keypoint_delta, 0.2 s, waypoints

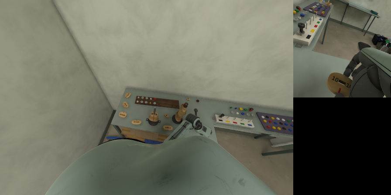R 443 818 266, 12 97 21, 88 0 -48, 26, tips 22 26 129, 22 87 130, 8 53 76, -14 51 68. Base. Head -40 54. Camera 886, 0 81 59, 100 0 0

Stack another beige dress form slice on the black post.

R472459496502500493480500517t500504499i501495499m500500500r500500500 B500500500
